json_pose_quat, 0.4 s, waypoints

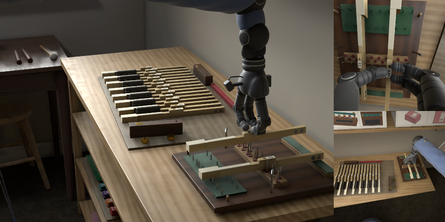R 846 -653 99, 2 -5 -100, 1 100 -5, 6, tips 0 -15 159, 15 13 160, -15 13 160. Base. Camera 173 -1884 714, 30 88 -37, 94 -33 -1
{"arm": {"position": [0.846, -0.653, 0.099], "rotation": [0.008, 0.006, 1.000, -0.024], "gripper": 0.006, "thumb": [0.000, -0.015, 0.159], "index": [0.015, 0.013, 0.160], "middle": [-0.015, 0.013, 0.160]}, "base": [0.000, 0.000, 0.000]}

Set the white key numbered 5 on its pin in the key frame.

{"arm": {"position": [0.846, -0.653, 0.093], "rotation": [0.009, 0.006, 1.000, -0.024], "gripper": 0.000, "thumb": [0.000, -0.007, 0.155], "index": [0.015, 0.007, 0.157], "middle": [-0.015, 0.007, 0.157]}}
